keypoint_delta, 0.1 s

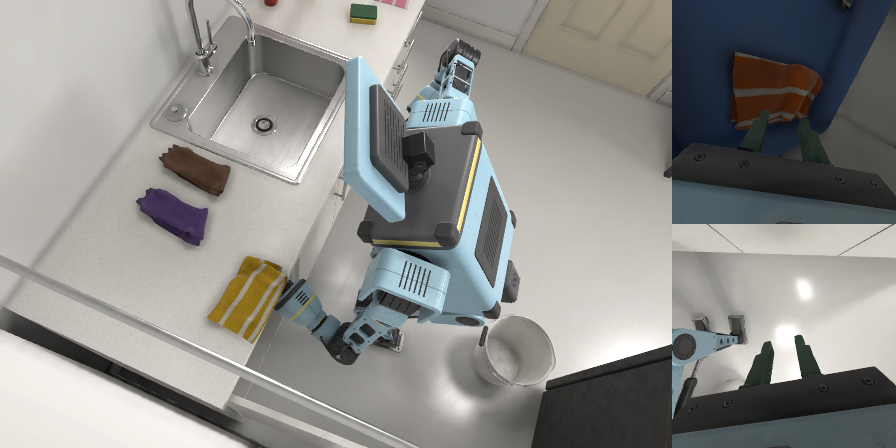R 363 1618 1024, -1 100 0, 14 1 99, 30. L -213 1556 551, -56 77 31, -71 -64 30, 40. Base. Camera 2173, 7 90 43, 100 -7 0

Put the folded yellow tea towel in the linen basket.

R500500500 L513501493486478507486493507 B500500500
